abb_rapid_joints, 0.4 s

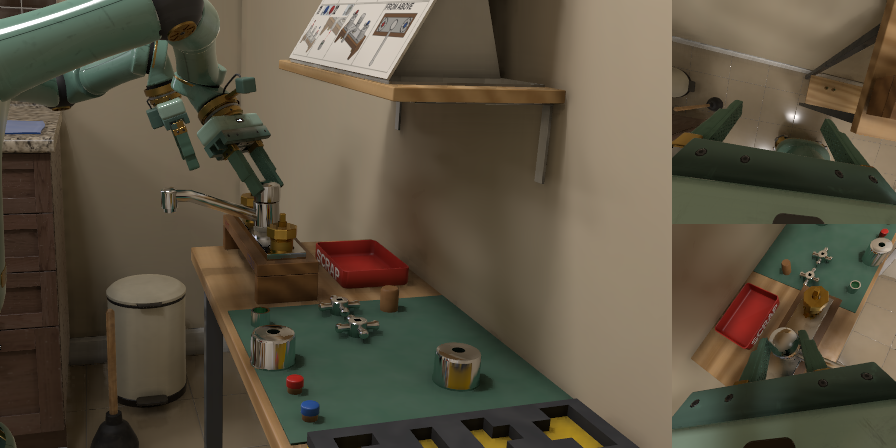R joints 128 -4 -117 88 -131 115 96, 550 -45 139, 43 -52 -74, -76 -65 2, 40. L joints 72 68 -48 129 112 -117 -87, 473 309 119, 34 0 -94, 0 -100 0, 110. Torso joints 231. Base. Camera 298 -1183 385, 30 92 -25, 95 -30 4
T_ROB_R: MoveAbsJ [127.6,-3.5,-117.2,88.5,-131.0,115.3,96.3], vmax, fine, tool0;
T_ROB_R: g_MoveTo 39.9;
T_ROB_L: MoveAbsJ [71.7,68.2,-48.0,129.1,112.0,-117.1,-87.4], vmax, fine, tool0;
T_ROB_L: g_MoveTo 110.0;
Set_torso [231.3];
Set_base [0.0,0.0,0.0];

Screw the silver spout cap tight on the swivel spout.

T_ROB_R: MoveAbsJ [124.4,-12.7,-122.0,65.7,-124.2,129.0,98.4], vmax, fine, tool0;
T_ROB_R: g_MoveTo 50.9;
T_ROB_L: MoveAbsJ [71.6,68.2,-47.9,129.1,111.9,-116.9,-87.6], vmax, fine, tool0;
Set_base [-0.1,0.0,0.0];
